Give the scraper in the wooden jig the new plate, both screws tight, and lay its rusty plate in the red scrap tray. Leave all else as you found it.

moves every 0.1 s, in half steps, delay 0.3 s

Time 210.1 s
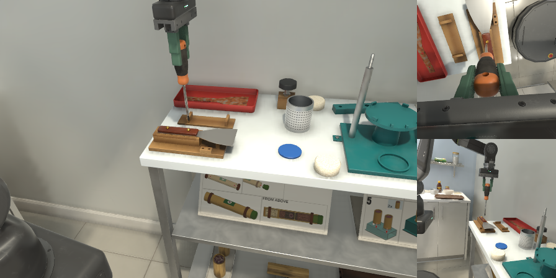C535 R482567417501600500469501405031e427471352

R587510526503420484500
R588510529505418483500
R586510528509418483500
R584510528511418486500
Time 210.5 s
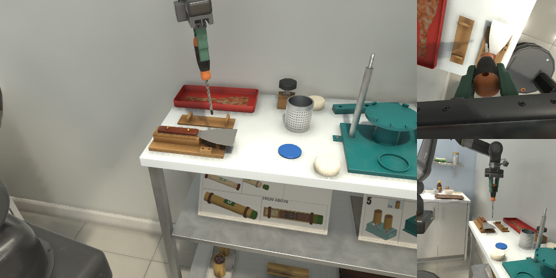C535 R497567421508600503525500403031e432473356

R582508527512420488500
R578510529514424490500
R565516524512434492500
R549526519509448496500
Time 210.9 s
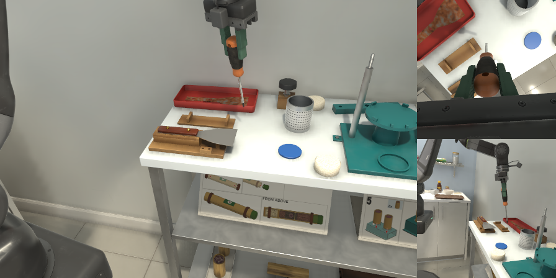C535 R516569428513598516577500436031e441478361

R530538512507464497500
R517548505504480499500
R506552501502492498500
R498554498
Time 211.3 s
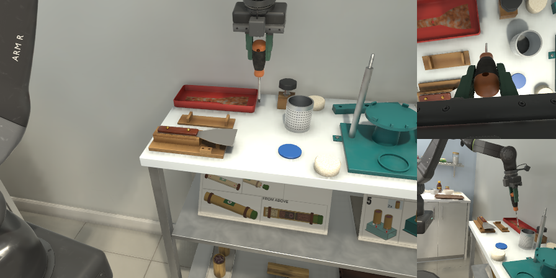C535 R529575433507596528597500476031e453485365

R493542482498500500500
R490532466494500501500
R487528449492500501500
R484540432483500503500
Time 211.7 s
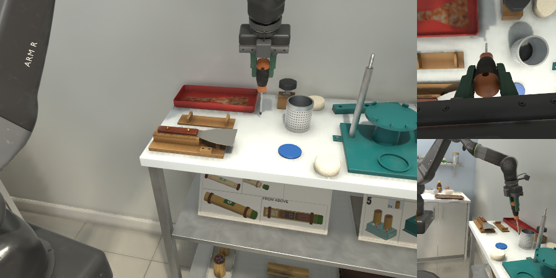C535 R531586433505595530598500482031e458489368

R485554428479500506500
R486558434479500504490
R487566439479500504490
R488570445479500504490
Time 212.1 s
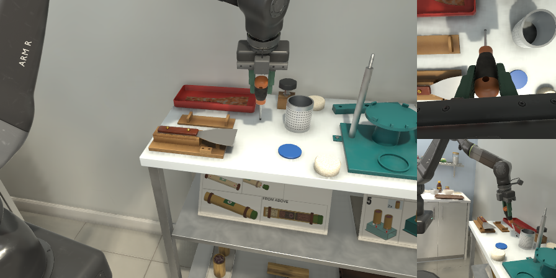C535 R529592422505597525598500482032e458488366

R489574451479502504500
R488576457479502504500
R490574468481500503500
R491568472481500503500
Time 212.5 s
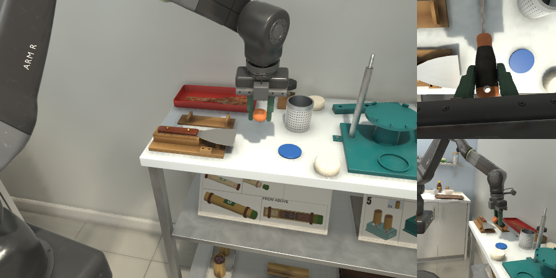C535 R527605410503599515598500482031e461489365

R493552480483500503500
R494536487487500504500
R493520493491500502500
R495510493494500501510
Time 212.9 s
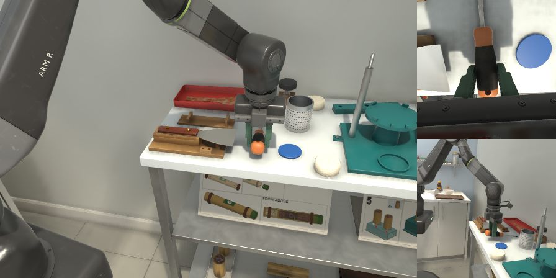C535 R525620404501600505598500481032e466495370

R495508495494500501500
hold
hold
hold
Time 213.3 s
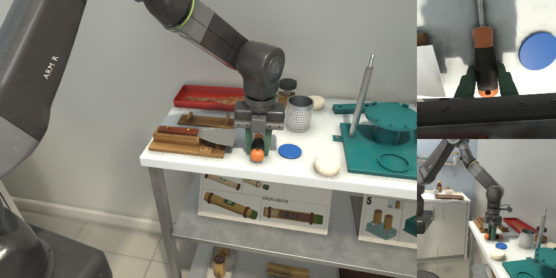C535 R525623403501600503598500482031e467498372

hold
hold
hold
hold
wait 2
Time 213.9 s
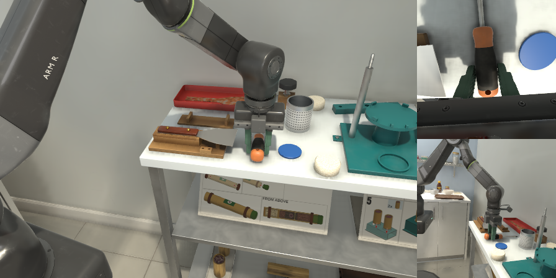C535 R525623403500600502598500482042e467498372

hold
hold
hold
hold
hold
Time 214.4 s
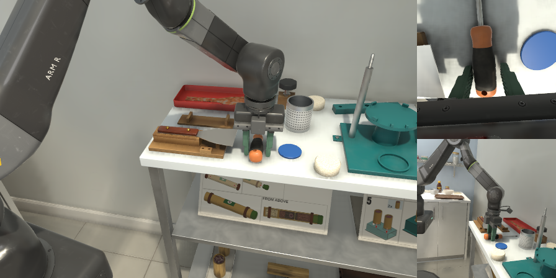C535 R525624402500600500598500482042e468499373

hold
R498478500
R498454500
R496424499
R498404500
R498394500
R498400500
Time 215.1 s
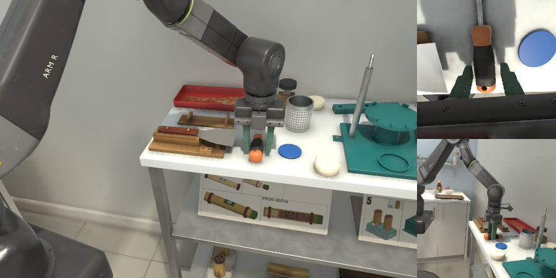C535 R525619403500600500598500482042e466496371

R498422500
R498448500
R498474500
hold
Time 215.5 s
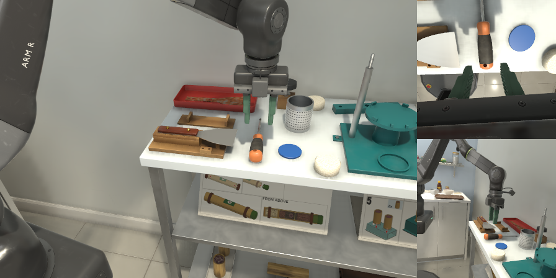C535 R525598403500600500598500482042e458487364

R496498497
hold
hold
hold
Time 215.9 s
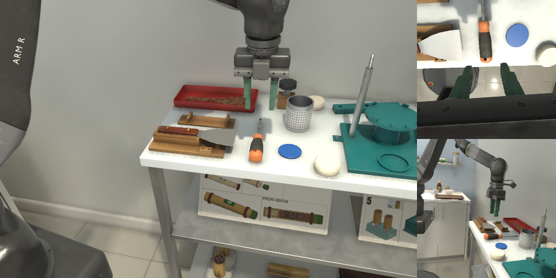C535 R525591403500600500598500482042e456485362

hold
hold
hold
hold
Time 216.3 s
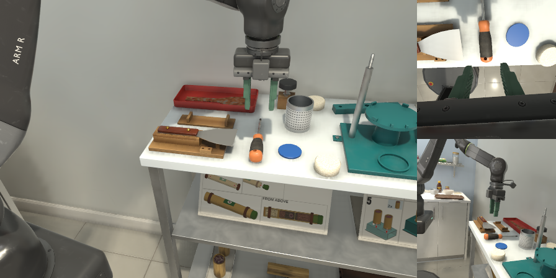C535 R525591403500600500598500482042e456485362

hold
hold
hold
hold
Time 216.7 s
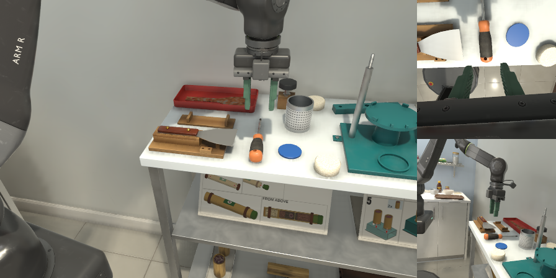C535 R525591403500600500598500482042e456485362

hold
hold
hold
hold
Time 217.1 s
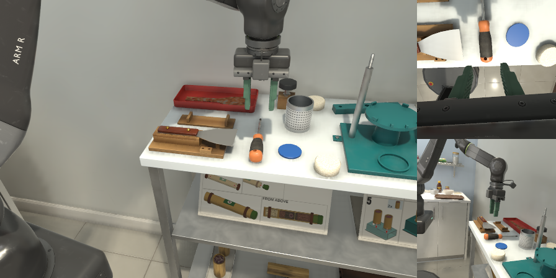C535 R525591403500600500598500482042e456485362

done
